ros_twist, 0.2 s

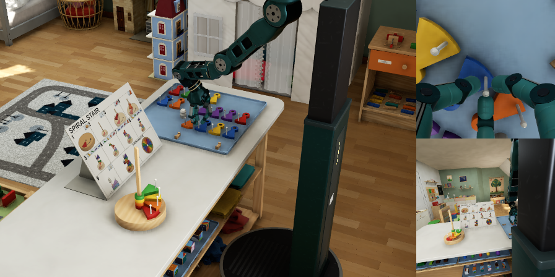R 463 -133 55, 0 1 -100, 96 27 0, 15, tips 0 -15 152, 14 8 153, -14 8 153. Base. Camera -529 1862 1327, 37 -77 -52, -90 -43 1

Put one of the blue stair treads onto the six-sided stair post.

twist: {linear: {x: 0.000, y: 0.000, z: -0.014}, angular: {x: 0.00, y: 0.00, z: -0.04}}
gripper: {position: 0.006}
thumb: {thumb_x: 0.000, thumb_y: 0.018, thumb_z: 0.000}
index: {index_x: -0.016, index_y: -0.011, index_z: 0.001}
middle: {middle_x: 0.015, middle_y: -0.009, middle_z: 0.001}
cmd_vel: {linear: {x: 0.000, y: 0.000}, angular: {z: 0.00}}
